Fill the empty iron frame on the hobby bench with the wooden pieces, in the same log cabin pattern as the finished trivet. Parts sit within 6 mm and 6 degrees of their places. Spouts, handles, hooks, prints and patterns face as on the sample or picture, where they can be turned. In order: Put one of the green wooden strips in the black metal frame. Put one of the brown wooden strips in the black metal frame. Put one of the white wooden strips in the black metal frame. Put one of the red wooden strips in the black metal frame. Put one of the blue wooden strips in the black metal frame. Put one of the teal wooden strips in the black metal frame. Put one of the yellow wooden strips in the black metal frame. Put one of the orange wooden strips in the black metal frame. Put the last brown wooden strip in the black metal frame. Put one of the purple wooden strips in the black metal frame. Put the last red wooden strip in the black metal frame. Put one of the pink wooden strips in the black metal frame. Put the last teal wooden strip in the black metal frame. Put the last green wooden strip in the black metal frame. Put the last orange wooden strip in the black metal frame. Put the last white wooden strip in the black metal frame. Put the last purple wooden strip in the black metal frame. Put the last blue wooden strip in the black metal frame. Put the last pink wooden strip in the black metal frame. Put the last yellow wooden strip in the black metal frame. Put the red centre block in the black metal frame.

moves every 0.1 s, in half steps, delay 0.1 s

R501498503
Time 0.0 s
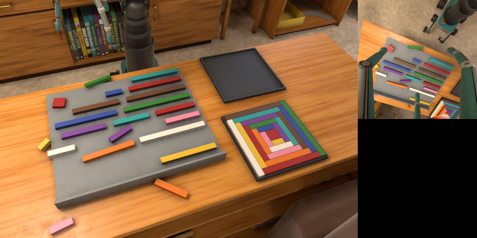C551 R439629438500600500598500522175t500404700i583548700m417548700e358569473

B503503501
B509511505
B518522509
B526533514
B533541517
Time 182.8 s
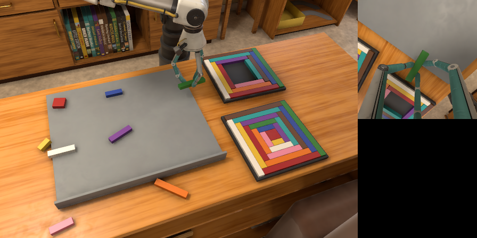C551 R525678435505600494460507591028t500484700i520512699m481512700e437583427

R613498590508510497500
R610500595508510497500
R608500596508508497500e620496494
R607502598506508496500
R605504597506508496500
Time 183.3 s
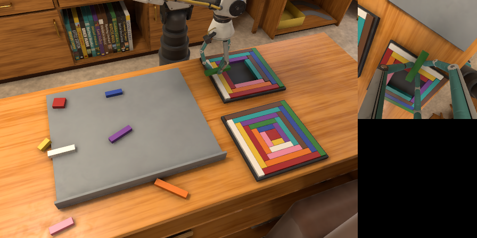C551 R548678454506600499466503594028t500484700i520512699m481512700e465582425

R595512586506508496500
R576524564
R550528541
hold
R509508509
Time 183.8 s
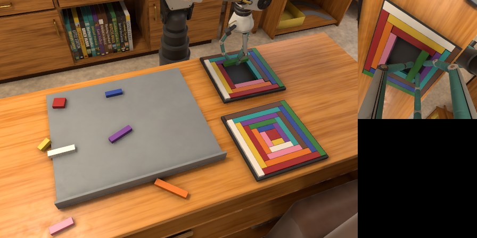C551 R563682467507600502469500595028t500484700i520512699m481512700e483584426

hold
hold
hold
hold
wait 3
R500510504
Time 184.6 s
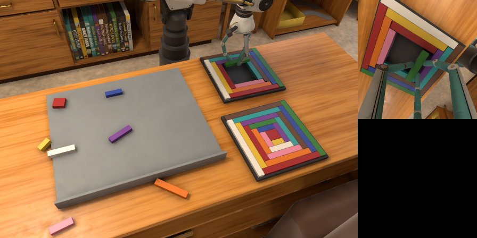C551 R563682467508600502469501595028t500484700i520512699m481512700e483585426

R500518504
R500522504
R498518504
R497510503
R495504502
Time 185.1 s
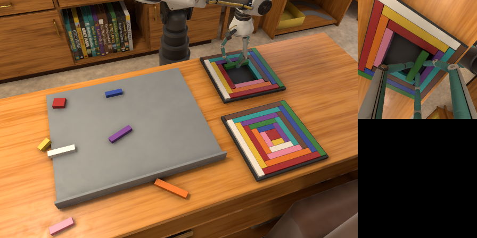C551 R563686467507600502469500595028t500484700i520512699m481512700e483587426

R499504502498500508500
R504506502496500514500
R507514503495500515500
R507518503
R505516504
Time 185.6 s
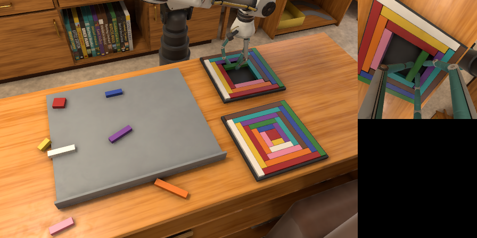C551 R563689467500600500469500595028t500484700i519512699m481512700e489587427

hold
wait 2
Rt500503500i500499500m500499500
Rt500501500i500501500m500501500
Rt500499500i501500500m499500500
Rt500499499i502500500m498500500
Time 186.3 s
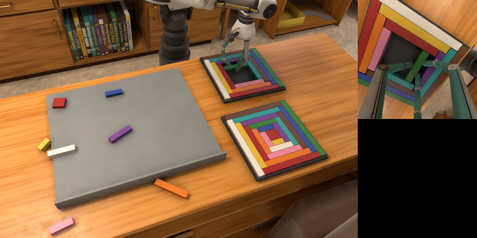C551 R563690467500600500469500595031t500482701i520513699m480513700e489587427

Rt500498499i503501500m497500500
Rt500498500i503501500m497501500
Rt500498500
Rt500495500i500499500m500500499
R502496501506500501500t500497499i499499500m502499500
R501494498514500504500i497498500m503498500
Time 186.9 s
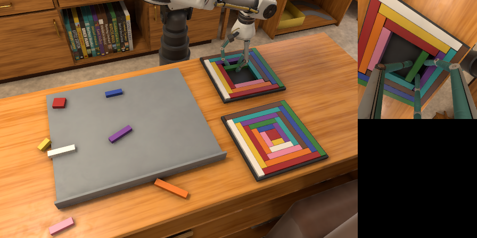C551 R563690468500600500469500595037t500476700i522513699m478513699e489588427

R503490495525500507500
R504488491533500511500m501499500
R506488492538500513500
R504490491540500514500
R503494499534500511500
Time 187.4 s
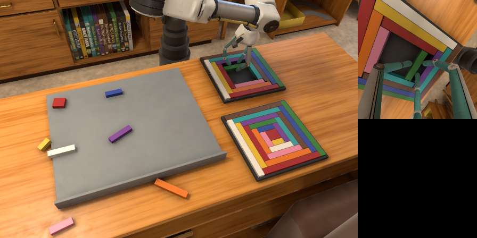C551 R563687467492596525471473592033t500477699i520512699m480511699e486597424

R497496512
R494498523e498508499
R493498530e497496501
R494498528
R497500521
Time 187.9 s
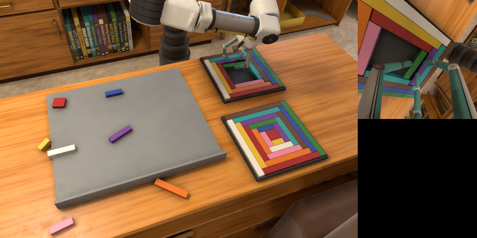C551 R562687471490594532471467590033t500477699i520512699m480511699e485600424

R498500514
hold
Rt500501500
hold
Rt500502500
hold
Rt500499500i503501500m497502500
R503498499
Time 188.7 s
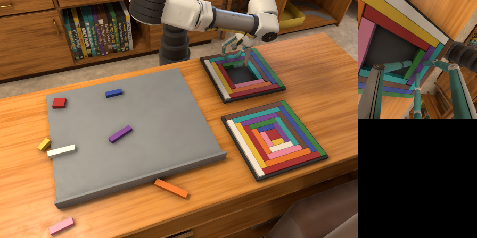C551 R561687473490594531471467590035t500475700i521512699m480512699e486600424

R503494495t500499500i502501500
R502472492500496500500t500499500
R497448488500492500500
R490440473498484499500
R485448462496480498500
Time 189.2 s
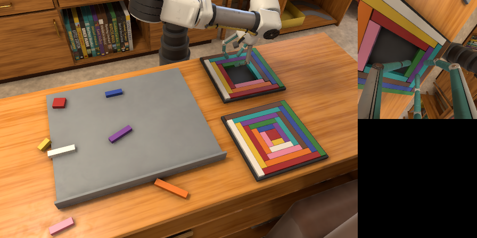C551 R561681470489594531468467589040t500474700i523513699m477513700e484597424

R485466466498484499500
hold
hold
hold
hold
hold
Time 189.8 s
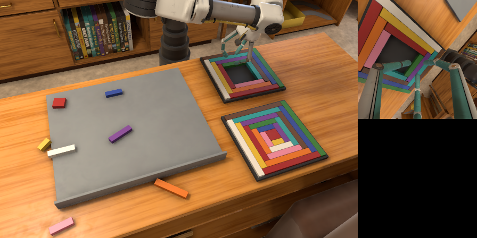C551 R559677465487595530461468586040t500474700i523513699m477513700e482595424

hold
R501496503e501502498
Re500506496
Re502514492
Re501520489
Re500524487
Re500526485
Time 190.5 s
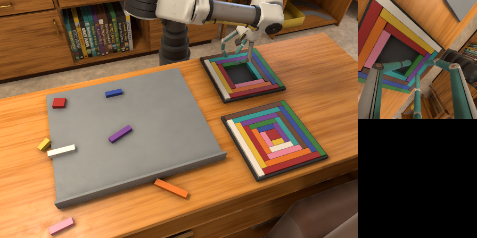C551 R559677465487595529461468586040t500474700i523513699m477513700e482597423

R501496503e500528485
Re503530484
Re504532482
Re505536480
Re505536480
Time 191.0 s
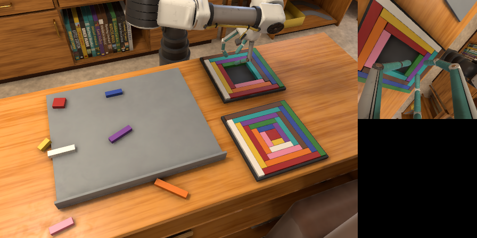C551 R559677465487595529461468586040t500474700i523513699m477513700e483603419

Re505536480
Re507532481
R501500503e506532483
Re505528485
R501500503e504524486
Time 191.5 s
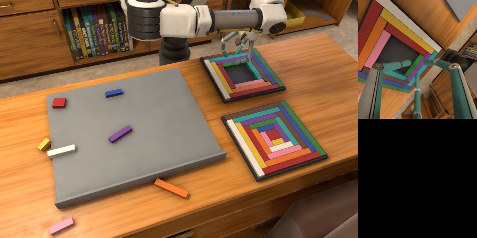C551 R559677465487595529461468586040t500474700i523513699m477513700e484609416

Re505520489
hold
hold
hold
hold
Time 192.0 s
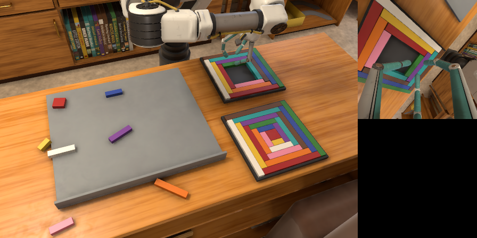C551 R559676465487595529461468586040t500474700i523513699m477513700e484610414

hold
hold
R500498500500498500500
R490494478498488499500
R480488453496478498500
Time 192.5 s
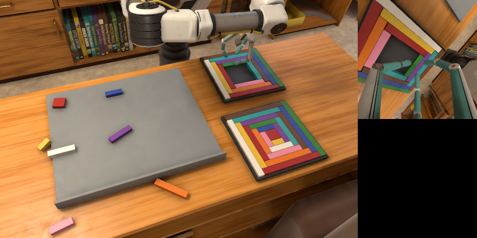C551 R558676463486595529458468585040t500474700i523513699m477513700e484611414

R468486426495466497500
R461486409495458497500
R457490403495452497500
R457492403493452497500
R458496406493452497500e459502494
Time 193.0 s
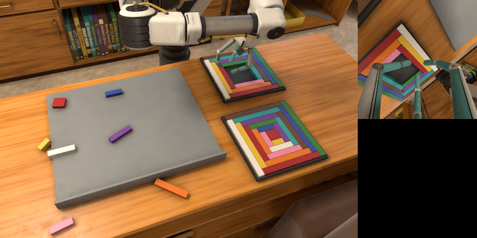C551 R550675446482596521436472571040t500474700i523513699m477513700e476612413

R459496408494452495500e456486500
R459498408495450496500e455484501
R460496411495450496500e454478505
R459496413495450496500e457478507
R461498414495450496500e454486505
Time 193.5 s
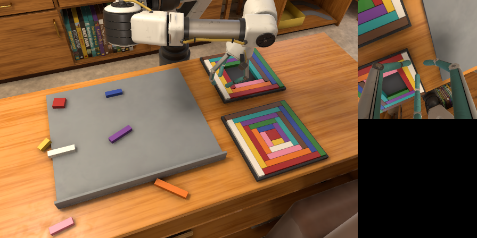C551 R540674423480597510412477542040t500474700i523513699m477513700e467608413

R461498414496450494500e453500501
R461498414496452494500e453510498
R460498415496452494500e451516497
R460496415499450493500e454514499
R460496415499450493500
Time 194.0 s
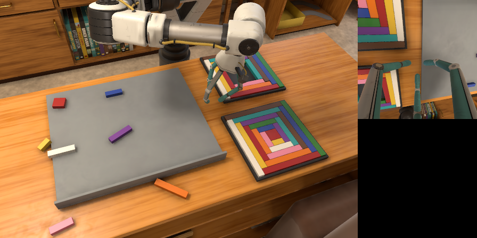C551 R533674406482598503402482513040t500474700i523513699m477513700e457609413

R461498414499450493500
R461498414499450493500
R459498413499452493500
R459498413501452494500
R459498413500452496500
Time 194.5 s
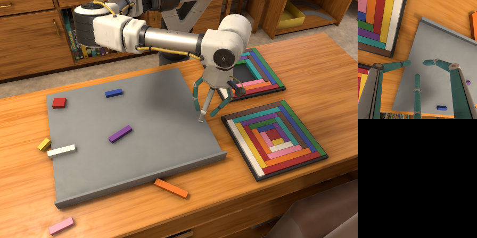C551 R524674385488599497404488475040t500474700i523513699m477513700e448612414

R459498413501450494500
R458496410501450494500
R457496407501450494500
R455496407503450495500
R456498405503450495500
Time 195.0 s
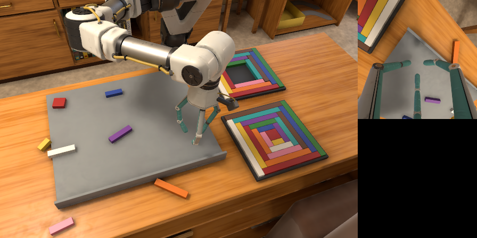C551 R516674367493600496417492445040t500474700i523513699m477513700e443615414

R455500402503452495500
R454504399503452495500
R453510397503452497500
R454522395503450497500
R455534398503452497500
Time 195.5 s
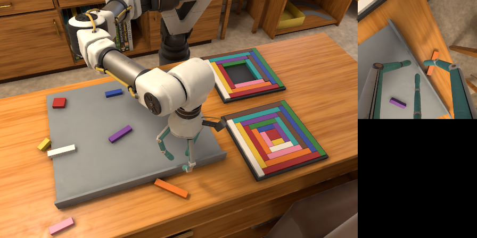C551 R506676346498600498440498420040t500474700i523513699m477513700e447619412

R464550421503460497500
R476558452501470498500
R490544478500482500500
R496522494
R500504500498496499500
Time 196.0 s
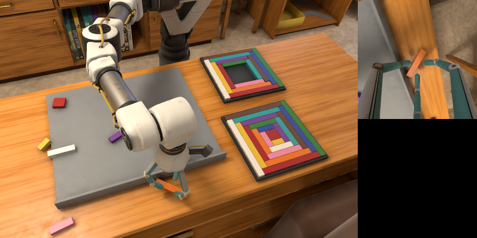C551 R501686334500600500458500409040t500474700i523513699m477513700e453624410

hold
hold
R502498505
hold
hold
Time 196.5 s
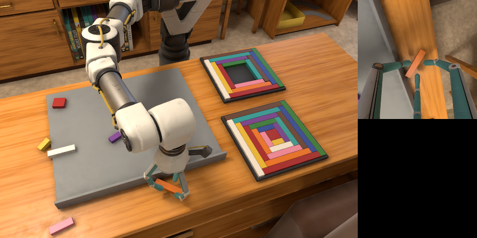C551 R501686335500600500459500409040t500474700i523513699m477513700e453624410

R503512503
R505524504
R505528504
R503522503
hold
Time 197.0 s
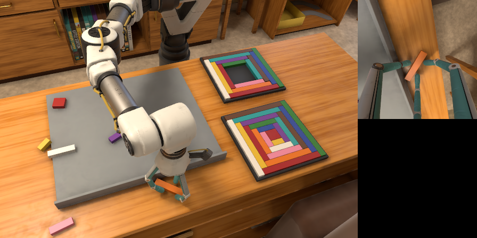C551 R502690335500600500459500409040t500474700i523513699m477513700e452626410

hold
hold
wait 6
Rt500503501i497498500m504498500
R502496505
Rt500504501
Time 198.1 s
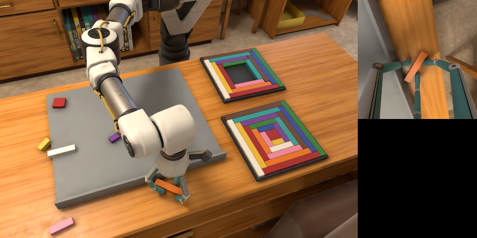C551 R502691335500600500459500409034t500476701i520511699m480512699e452627410

Rt500505500
Rt500506499
Rt500506499
Rt500506499
Rt500506499i499499500m499498500
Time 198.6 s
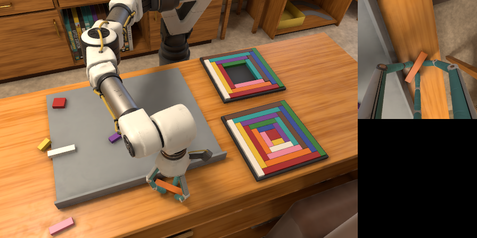C551 R502691335500600500459500409030t500482700i520512699m481512700e452627410

Rt500506499m499497500
Rt500507499i498497501m499495500
Ri498495500m499494499
Rt500508498i499494500m500493499
Rt500509497i499493498m501494498
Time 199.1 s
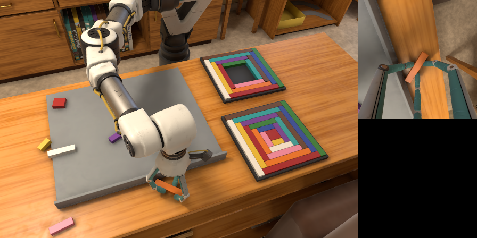C551 R502691335500600500459500409029t500483701i519512700m480511700e452627410

hold
R501482503
R501454503
R508426517499502502500
R520410542499508502500
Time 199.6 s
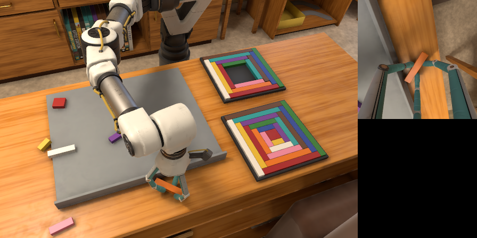C551 R502686335500600500458500409028t500483701i519512700m480511699e453624410

R536420574501514503500e483458512
R549442604501518503500t500507498i500501500
R558466622502522501500t500508498m500494500
R563484631502524501500t500509498i502500501m500496500
R564492633504526502500t500509497i504497501m501497500
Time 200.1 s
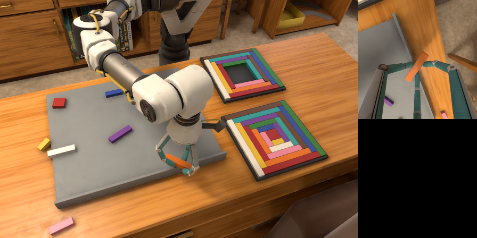C551 R511675352499600499449499414029t500484701i518514699m480512699e446617413

R566496634504526502500t500509497i504495501m501497500
R566496634504526502500t500509497i502494500m501497500
R566496634504528502500
R566496634504528502500
R566498634504530502500e523490498
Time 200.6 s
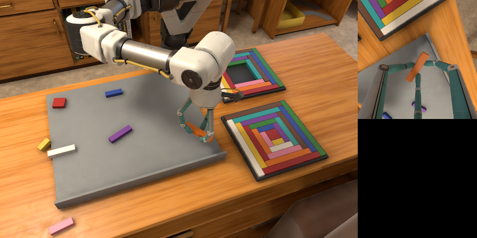C551 R524674380498600501433499425030t500486700i521514701m480514700e445616413

R566498634504530502500
R564498633504530502500
R564498633504528502500
R565498631504528502500
R565498631504528502500
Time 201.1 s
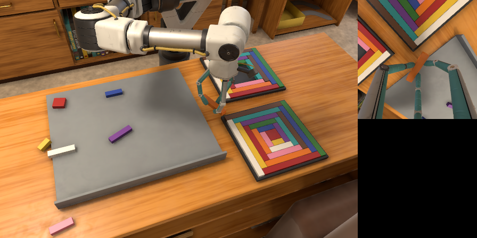C551 R537674407497600503419499441030t500486700i521514701m480514700e453613413

R567498632502528501500e561478502
R567500632502528501500
R564502633502526501500
R564508633504524500500
R563514631504524500500
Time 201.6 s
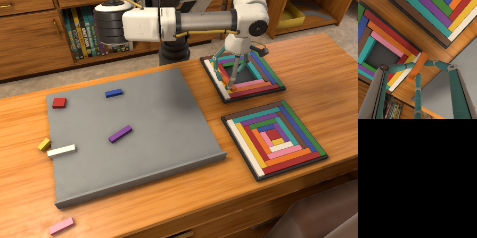C551 R551675435496600505409499458030t500486700i521514701m480514700e469608413

R555526614503520499500
R542542586502516501500
R524544553502510501500
hold
R504512511501502498500
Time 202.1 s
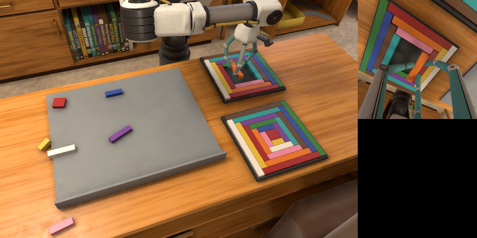C551 R561682454497600507405499469030t500486700i521514701m480514700e481608415

hold
hold
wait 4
R502498501
hold
hold
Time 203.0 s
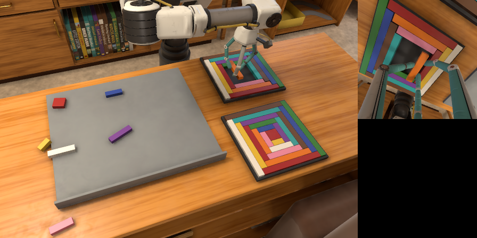C551 R561683454497600507405500470030t500486700i521514701m480514700e481609414

hold
R504502500510502502500
R505506498517502506500e498528490
R506512496517502506500
R503514499
R501514503
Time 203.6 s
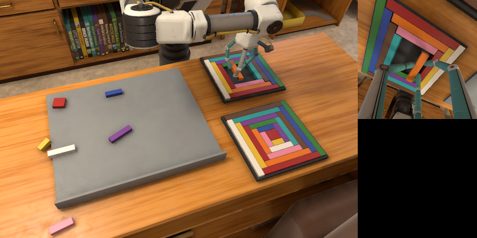C551 R561684454495599515404500471030t500486700i521514701m480514700e481613413

R502512501
R503510497
R504504495
R502502501493500497500
R499504506485500495500
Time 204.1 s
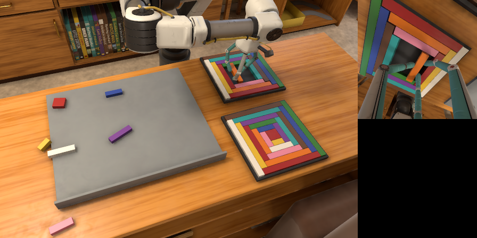C551 R562686453495599515404500471030t500486700i521514701m480514700e481614413

R498512508
R500518509
R500516504
R500508504
hold
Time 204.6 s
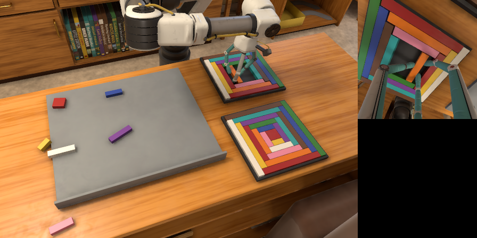C551 R561689453497600509404500471030t500486700i521514700m480514700e482613413

Rt500506499i500496500m500496500
Rm500497500
hold
Rt500503499i500498500m500499500
Rt500500499i499500500m500499500
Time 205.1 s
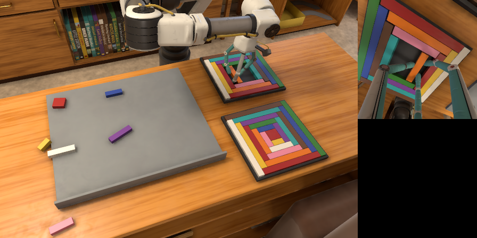C551 R561689453497600509404500471030t500485701i521514700m480515700e482613413

Rt500499500i501501500m499500500
Rt500499500i502501500m498501500
Rt500498500i503501500m497501500
Rt500498500i504502501m497501500
Rt500497500i505503501m497501500
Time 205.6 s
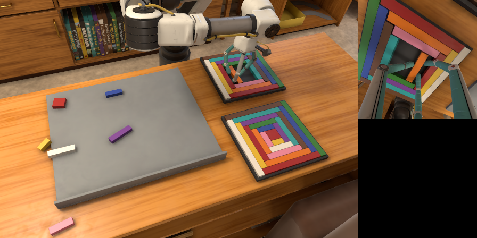C551 R561689454497600509404500471034t500482700i521514700m478516700e482613413

Ri506503501m499500500
Rm501499500
Ri505503501m503498500
R504498502496500505500m504498500
R505496504492500512500i505503501
R508492506485500522500
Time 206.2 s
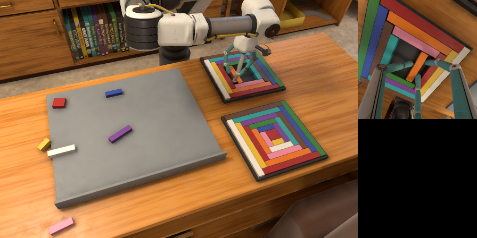C551 R561689453495600507404497471038t500480701i527517701m480514700e484612414

R511490510479498530500i501501500e583460536
R511488510477498536500t500496499i496497499m500499499e595456546
R511490510476496537500t500497499i494495499m500498499
R502492505479496532500i493495499
R488496501i495496499
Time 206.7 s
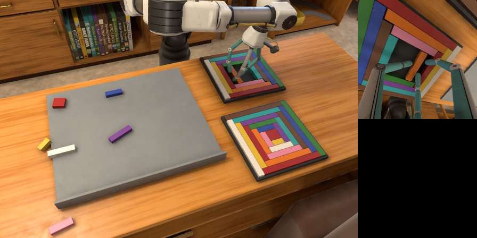C551 R562687454474596494408473471037t500477700i524514700m481513699e502604423

R476496495m500499500
R470498493
R473498492
R482498496
R487498499
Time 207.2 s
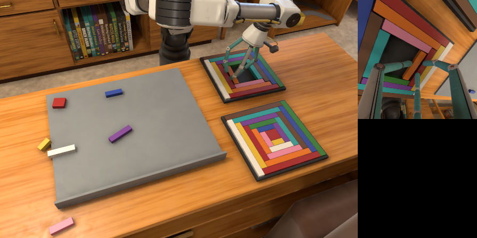C551 R557687452469594490410467471033t500477700i520512699m480512699e500603422

hold
Rt500501500
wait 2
Rt500502499
Rt500499499i503501500m497501500
R505498503m497502500
R507494503t500498500
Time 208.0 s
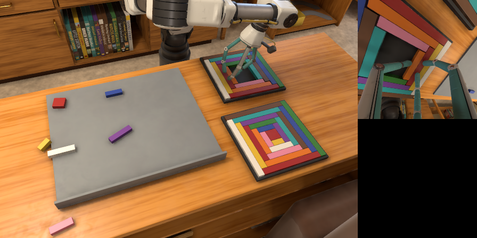C551 R556687452469594490410467472037t500475699i522512699m479512699e499603422

R502474501500504500500i501501500
R486452491500508500500
R451446468501516498500
R414456447500522496500
R389472431501530494500e351498464
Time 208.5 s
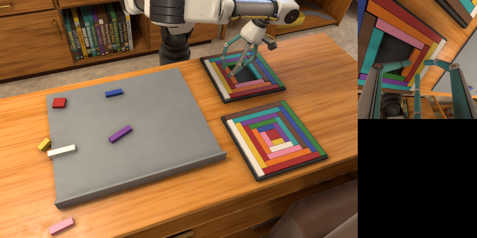C551 R552680449468595492408467477040t500474699i523513699m477513699e490600420

R378482426502534492500e342504471
R376490425502536492500e333510480
R376494425501538494500e337516491
R376496425499538493500
R378496426499540493500
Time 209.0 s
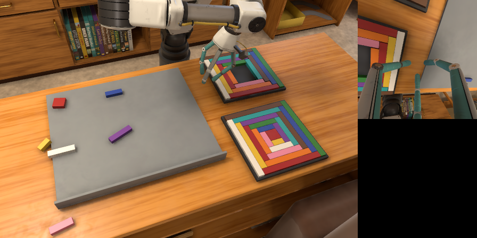C551 R527678433473596500404473500040t500474699i523513699m478513699e455601416

R378496426499540493500
R376498425499542493500e351534530
R376498425497542492500
R375496427496542494500
R375496427494542493500
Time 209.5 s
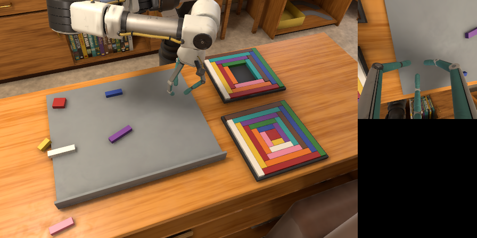C551 R498678416482598507407480532040t500474699i523513699m478513699e424609423

R376496425494542493500e384542556
R375496427494542493500e394538561
R375496427494542493500
R377496428494542493500
R377498428494542495500
